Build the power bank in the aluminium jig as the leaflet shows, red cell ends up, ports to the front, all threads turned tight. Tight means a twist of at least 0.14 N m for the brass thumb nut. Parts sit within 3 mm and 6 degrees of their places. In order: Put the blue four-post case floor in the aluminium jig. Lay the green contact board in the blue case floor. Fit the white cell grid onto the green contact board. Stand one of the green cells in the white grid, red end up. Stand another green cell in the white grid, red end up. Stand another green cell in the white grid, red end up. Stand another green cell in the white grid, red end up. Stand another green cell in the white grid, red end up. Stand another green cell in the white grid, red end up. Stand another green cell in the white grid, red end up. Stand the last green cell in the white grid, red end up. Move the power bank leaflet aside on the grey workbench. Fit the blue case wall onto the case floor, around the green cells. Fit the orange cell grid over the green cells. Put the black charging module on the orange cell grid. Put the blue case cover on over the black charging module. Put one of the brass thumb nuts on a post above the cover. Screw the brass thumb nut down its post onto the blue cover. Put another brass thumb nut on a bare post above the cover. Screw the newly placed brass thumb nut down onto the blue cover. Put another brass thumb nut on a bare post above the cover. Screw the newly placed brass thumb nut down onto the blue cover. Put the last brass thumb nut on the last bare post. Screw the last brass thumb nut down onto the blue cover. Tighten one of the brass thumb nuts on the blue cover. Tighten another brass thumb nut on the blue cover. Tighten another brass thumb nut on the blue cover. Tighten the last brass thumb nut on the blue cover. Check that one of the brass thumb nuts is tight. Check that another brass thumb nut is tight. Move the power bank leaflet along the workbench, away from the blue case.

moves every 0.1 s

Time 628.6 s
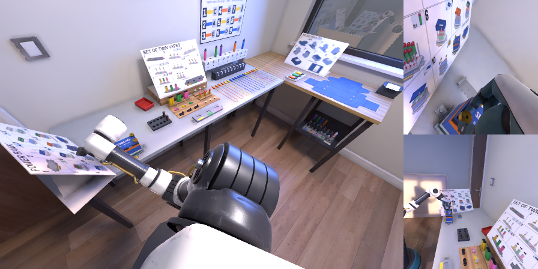C548 R403637348499600504417497555007t517532625i515561626m507545562r490543556l478542551e484627298 E431547

R500499498500512500500t505530487i506471487r500500501
R499498498500515500500t505535484i507466483
R499498498500514500500
R500498499500509500500t508535484r500500499
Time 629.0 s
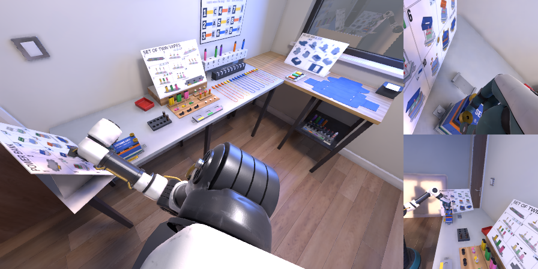C548 R403637348499600504428497569006t513532624i516561626m507545563r490543557l478542551e481627294 E431547

hold
hold
R500498499500505500500
R500498499500508500500
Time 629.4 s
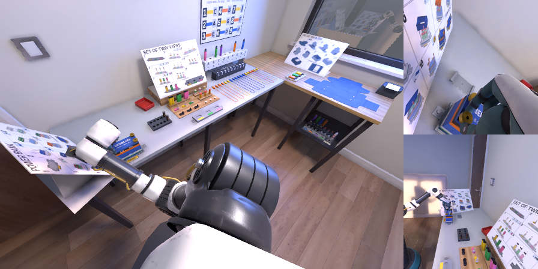C548 R403637348500600504432497573006t513532625i516560626m507545563r490543556l478542551e480627293 E431547

Rt511536483m500500499l501500499
hold
R501498498500501500500
hold
hold
R500498499
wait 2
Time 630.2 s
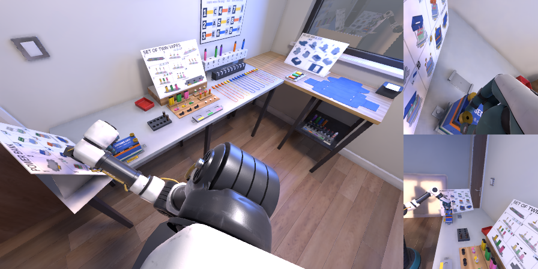C548 R403637348500600504434497575006t513532624i516560626m507545562r490543556l478542551e479627292 E431547

hold
hold
Rt513536483
hold
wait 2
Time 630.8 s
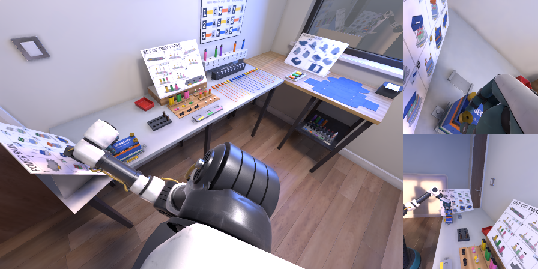C548 R403637348500600504434497575006t514532625i516560626m507545562r490543556l478542551e479627292 E431547

R499499498
hold
R500498498500501500500
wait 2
R500498498500502500500
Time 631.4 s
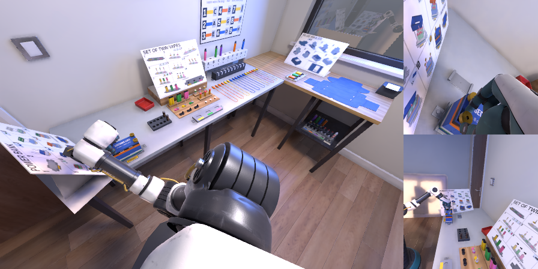C548 R403637348500600504434497575006t514532625i516560626m507545562r490543556l478542551e479627291 E431547

R500498498500503500500
hold
Rt513536482
hold
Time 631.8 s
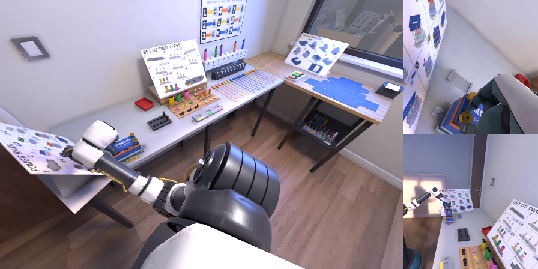C548 R403637348500600504436498577006t514532624i516561626m507545562r490543556l478542551e479627291 E431547

hold
Rt507519494i502482494
Rt499500500i500499500
Rt500498500i500502500
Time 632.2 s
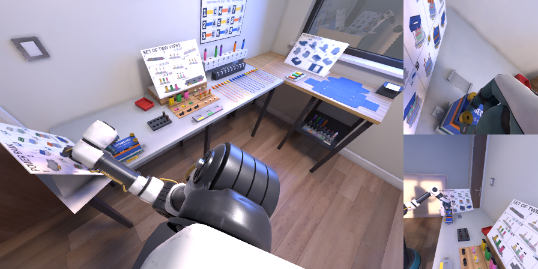C548 R403637348500600504436497577008t513531625i515562626m507545562r490543556l478542551e479627291 E431547

Rt500496500i500504500
R500499499t502493499i500507499m500500502r500499502l500499501
Rt502493499i500507499m500497504r500497503l501497503
Rt502497500i500503500m500500506r500498506l500499504
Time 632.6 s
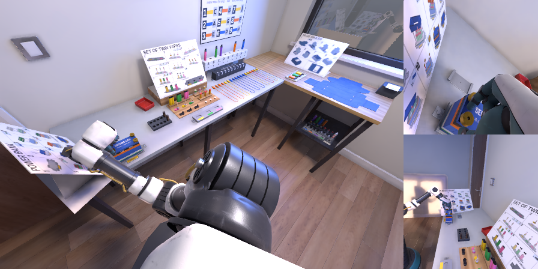C548 R403637348500600503436498577017t514524624i516568625m507543565r490541558l479540553e478626291 E431547

Rm500500506r500499504l500499503
R501497499t500502500m500500506r500500503l500499506
R501495499m500500503r500500502
Rt500501500m499500502r500500502
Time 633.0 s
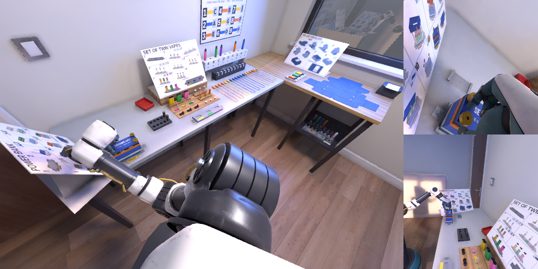C548 R403636348500600503436498577016t515525624i515569626m507544571r490541562l478539559e478626291 E431547

R500496499m499500502r500500502
Rr500500502
Rm500500502r500500502
Rm500500502r500500502
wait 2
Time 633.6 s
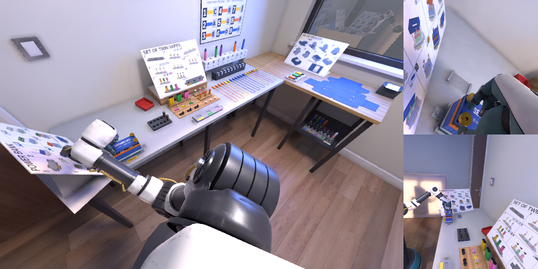C548 R403636348500600503436498577016t515525624i516569626m506543574r490540566l478539559e478626291 E431547

R500487500500498500500
R498478501500494500500
R496481504500489500500
R495492506499485500500
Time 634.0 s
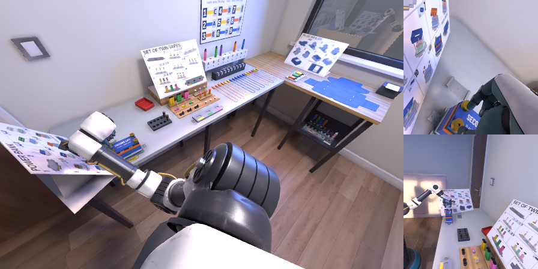C548 R401630349500600503428498570016t515525624i516569626m506543574r490540566l478539559e477625295 E431547

R495497508499483500500
R495498508499482500500
R494498507499482500500
R494497506499482500500
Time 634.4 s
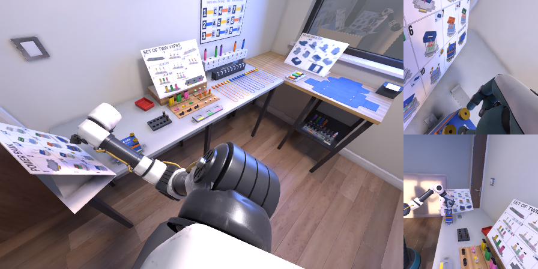C548 R399630352500600502414499552016t515525624i516569626m506543574r490540566l478539559e479622304 E431547

R494497506499483500500
R495499507499483500500
R496503505499487500500
R497506504499491501500
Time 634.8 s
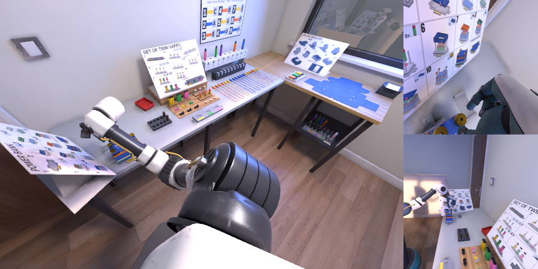C548 R397631355500600500404500530016t515525624i516569626m506543574r490540566l478539559e480619312 E431547

R499505501
R500501500500499500500
hold
R500498498
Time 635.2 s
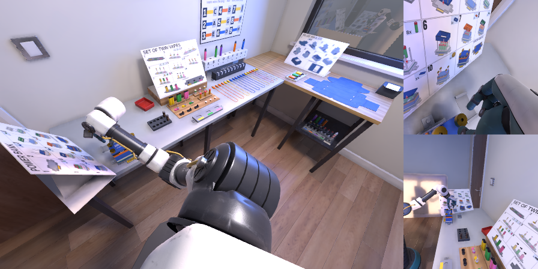C548 R396633356500600500404500527016t515525624i516569626m506543574r490540566l478539559e480618313 E431547

hold
hold
hold
R501502499500495500500
R501505499500491500500
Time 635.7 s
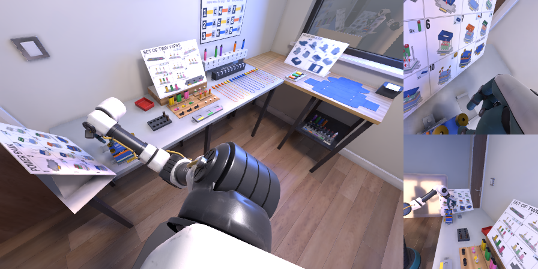C548 R396634356500600500403500523016t515525624i516569626m506543574r490540566l478539559e481618313 E431547

R501508500500493500500
R500507499
R500504499
hold
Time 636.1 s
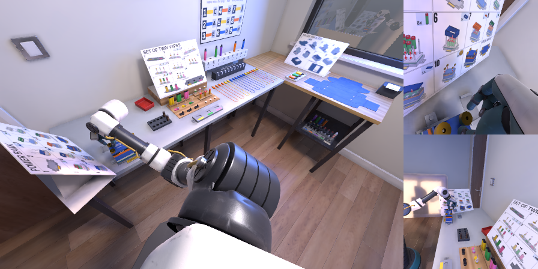C548 R396637356500600500402500519016t515525624i516569626m506543574r490540566l478539559e482619314 E431547

hold
hold
R501498499
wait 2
R501499499
Rt500505500i500494499
R500500499
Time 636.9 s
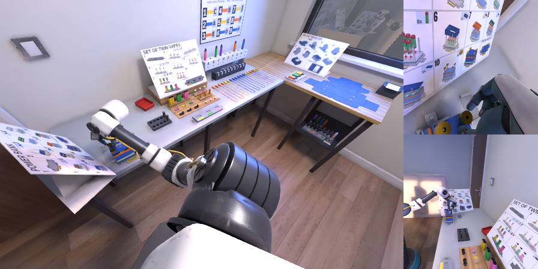C548 R396637356500600500402500519012t515527624i516566625m506543574r490540566l478539559e482619314 E431547

R500499498i500494500
Rt500504500i500496500
Rt500499500i500496500
Rt501503499i500497499
Rt501508497i501492497m500500498r500500498l501501499
Rt502514496i502487496m500500497r500500497l501500497
Rt502514496i502487496m500500497
